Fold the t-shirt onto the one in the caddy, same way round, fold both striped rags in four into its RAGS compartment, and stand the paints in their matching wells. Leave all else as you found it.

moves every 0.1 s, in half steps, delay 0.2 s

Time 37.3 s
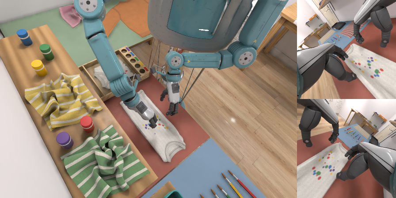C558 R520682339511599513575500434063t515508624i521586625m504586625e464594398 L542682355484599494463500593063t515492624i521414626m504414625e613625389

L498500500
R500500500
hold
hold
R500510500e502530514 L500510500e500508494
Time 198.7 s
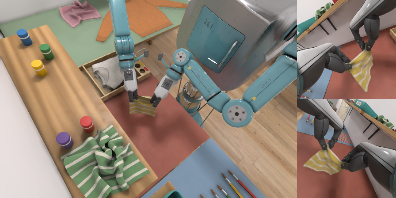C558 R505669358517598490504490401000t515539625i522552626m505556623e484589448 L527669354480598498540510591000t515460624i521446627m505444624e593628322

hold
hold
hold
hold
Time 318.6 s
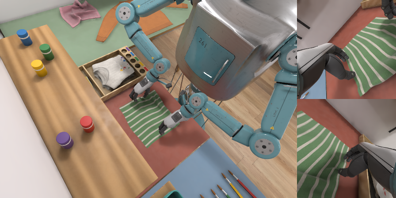C558 R514706380500600500410500456038t515520625i521573625m504573625e493630443 L548705337498600499583502555050t515486624i521421626m504421625e623646302

R500514500500502500500 L498516500
hold
L500500500500498500500
hold
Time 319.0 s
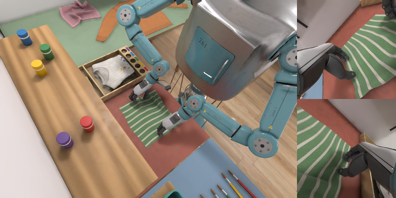C558 R514709380500600500410500457038t515520625i521573625m504573625e495631442 L547709337498600499583502555050t515486624i521421626m504421625e623647303

hold
L500502500
R500502500 L500504500
R500506500 L500506500
R500508500 L500508500
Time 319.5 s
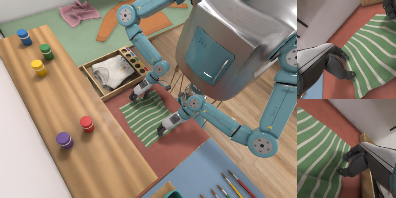C558 R514709379500600500410500457038t515520625i521573625m504573625e495631442 L547709337498600499583502556050t515486624i521421626m504421625e623647303

R500508500 L500508500
R500508500 L500508500
L500510500
hold
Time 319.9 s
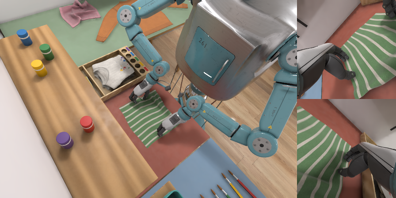C558 R514710379500600500410500457038t515520625i521573625m504573625e495632442 L547710337498600499583502556050t515486624i521421626m504421625e623647304

R500506500 L502508500t501500500
hold
Ri500501500 Lt502500500
hold
hold
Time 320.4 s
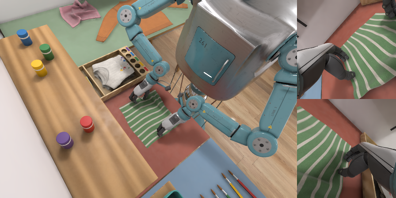C558 R514710379500600500410500457038t515520625i521573625m504573625e495632442 L547710337498600499583502556050t514486624i521421626m504421625e623647304

R500506502t500506500i500495500m500496500 Lt501495500i500505500m500505500
R500506502498500502500
Ri500495500m500495500 Li500505500
Rt501506500i500495500m500496500 L500506498i500506500m500505500
Ri500495500m500496500 Lt501496500i500506500
Rt500505500i500495500m500495500 Li500506500m500505500
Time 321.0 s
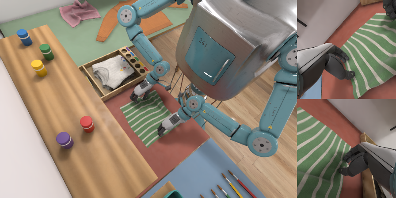C558 R514710379500600499410499457029t515524625i521568625m504569625e495632442 L547710337498600499583502556043t514484624i521426626m504426625e623648304

Rt500506500i500495500m500496500 Lt501496500i500506499m500505500
Ri500495500m500496500 Lt500495500i500506499
R498504500t500506500i500495500m500495500 L500508500i500505500m500505500
Rt500506500i500494500 Lt500495500m500505500
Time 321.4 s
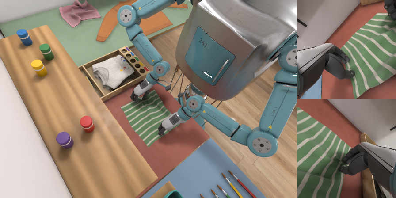C558 R514710379500600499410499457019t515529625i521562626m504563625e495632442 L547710337498600499583502556034t515482624i521434625m504432625e623647304

R498506500t500506500i500494500m500495500 Lt501495500i500504500m500505500
R496506500500500502500t500506500i500494500m500495500 Li500505500m500505500
Rt501507499i500494499m500495500 Lt501495500i500505500m500505500
Rt501507499i500494499m500495500 L500506498t501495500i500505500m500505500
